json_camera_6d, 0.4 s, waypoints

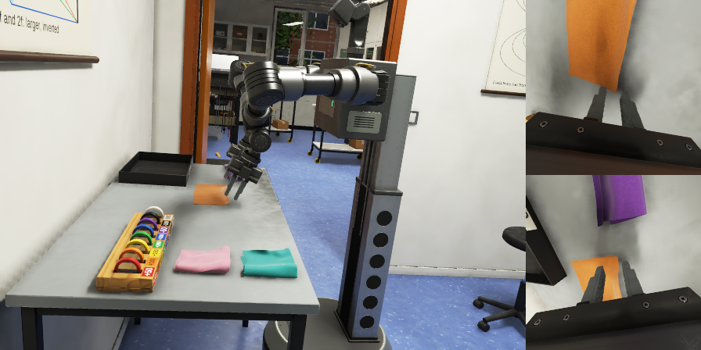R -127 8 1657, -46 87 19, 88 42 20, 29. L -106 65 1435, -46 87 18, 88 43 19, 24. Base. Camera 464, 9 -97 -25
{"right": {"position": [-0.127, 0.008, 1.657], "rotation": [-0.098, -0.261, 0.960, 0.883, 0.422, 0.204], "gripper": 0.029}, "left": {"position": [-0.106, 0.065, 1.435], "rotation": [-0.087, -0.252, 0.964, 0.882, 0.430, 0.192], "gripper": 0.024}, "base": [0.000, 0.000, 0.000]}

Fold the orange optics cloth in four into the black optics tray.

{"right": {"position": [-0.115, -0.013, 1.642], "rotation": [-0.339, -0.320, 0.885, 0.870, 0.251, 0.424], "gripper": 0.039}, "left": {"position": [-0.094, 0.038, 1.417], "rotation": [-0.026, -0.230, 0.973, 0.935, 0.338, 0.104], "gripper": 0.027}, "base": [0.000, 0.000, 0.000]}
